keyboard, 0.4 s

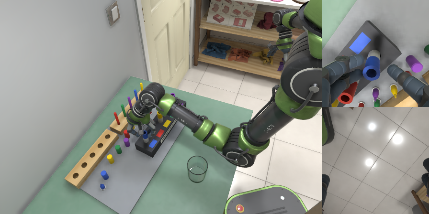R 565 853 1001, 0 100 0, -21 0 98, 126, tips 0 -75 146, 12 74 147, -12 74 147. L -136 821 556, 4 100 1, -99 4 -10, 33, tips 0 26 146, 12 -24 147, -12 -25 147. Base. Camera 935, -6 76 65, 100 8 0

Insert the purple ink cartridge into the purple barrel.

L> d1 r8
